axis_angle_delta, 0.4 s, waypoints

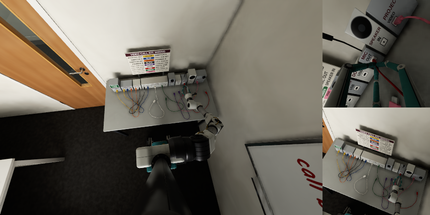R 714 -388 41, 97 0 -24, -24 0 -97, 2, tips 0 -8 198, 6 3 199, -7 4 199. Base. Camera 31 -17 1203, 36 -4 -93, -13 -99 0

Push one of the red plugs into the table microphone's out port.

position: 0.8 0.0 0.3; gripper: 0.0; thumb: 0.0 0.6 -0.2; index: -0.8 -0.5 -0.4; middle: 0.9 -0.6 -0.4
base: 0.0 -0.1 0.0
